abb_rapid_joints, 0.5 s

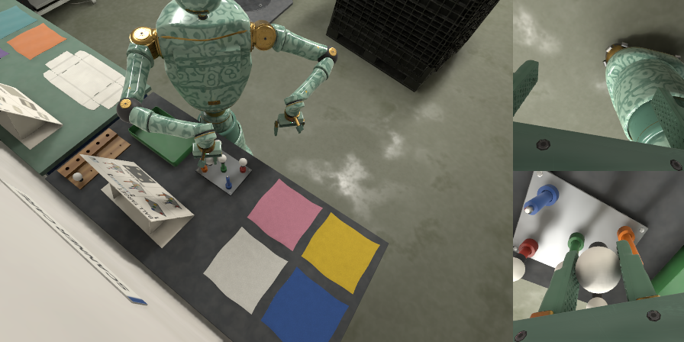R joints 87 17 -89 86 117 -108 107, 486 -49 181, -2 -1 -100, -6 -100 1, 35. L joints 28 74 -45 128 95 -100 79, 322 340 100, 0 0 -100, 0 -100 0, 110. Torso joints 367. Base. Camera 1107 8 1227, -46 11 -88, 16 99 4
T_ROB_R: MoveAbsJ [87.1,17.1,-88.7,85.9,117.5,-108.2,107.0], vmax, fine, tool0;
T_ROB_R: g_MoveTo 35.4;
T_ROB_L: MoveAbsJ [28.2,74.1,-45.3,128.1,95.4,-99.6,79.5], vmax, fine, tool0;
T_ROB_L: g_MoveTo 110.0;
Set_torso [367.2];
Set_base [0.0,0.0,0.0];

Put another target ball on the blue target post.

T_ROB_R: MoveAbsJ [86.1,0.2,-84.9,59.4,114.9,-109.6,94.4], vmax, fine, tool0;
T_ROB_R: g_MoveTo 25.5;
T_ROB_L: MoveAbsJ [28.2,74.0,-45.3,128.0,95.3,-99.5,79.4], vmax, fine, tool0;
